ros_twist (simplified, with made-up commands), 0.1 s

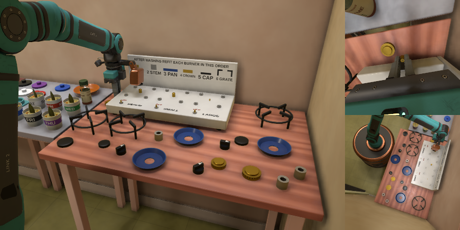R 726 317 35, -1 0 -100, 91 41 -1, 12. Camera 45 -569 522, 67 56 -48, 63 -77 -2

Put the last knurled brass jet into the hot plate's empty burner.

twist: {linear: {x: -0.020, y: -0.017, z: 0.231}, angular: {x: 0.00, y: 0.00, z: 0.09}}
gripper: {position: 0.000}
